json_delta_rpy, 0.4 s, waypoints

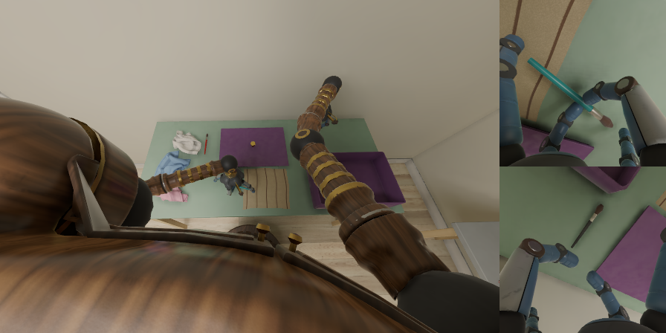R 848 -141 989, 0 0 -100, -6 100 0, 26, tips 0 -23 163, 146 0 157, 0 23 163, -146 0 157. L 404 214 832, -1 0 -100, -100 -1 1, 7, tips 0 13 162, 121 0 174, 0 -14 162, -121 0 174. Base. Head 17 63. Camera 98 21 1785, 43 13 -89, 29 -96 0

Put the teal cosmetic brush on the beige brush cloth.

{"right": {"position": {"x": 0.0, "y": 0.1, "z": 0.0}, "thumb": {"thumb_x": 0.0, "thumb_y": -0.2, "thumb_z": -0.2}, "index": {"index_x": -0.2, "index_y": 0.0, "index_z": 0.2}, "middle": {"middle_x": 0.0, "middle_y": 0.0, "middle_z": -0.4}, "ring": {"ring_x": 0.2, "ring_y": 0.0, "ring_z": 0.0}}, "left": {"position": {"x": -4.9, "y": -147.0, "z": 0.4}, "rotation": {"roll": 0.1, "pitch": -0.5, "yaw": 12.2}, "grip": 0.00, "thumb": {"thumb_x": 0.0, "thumb_y": -2.7, "thumb_z": -1.4}, "index": {"index_x": 0.5, "index_y": 0.0, "index_z": -0.4}, "middle": {"middle_x": 0.0, "middle_y": 4.9, "middle_z": -2.9}, "ring": {"ring_x": 0.1, "ring_y": 0.0, "ring_z": 0.1}}}
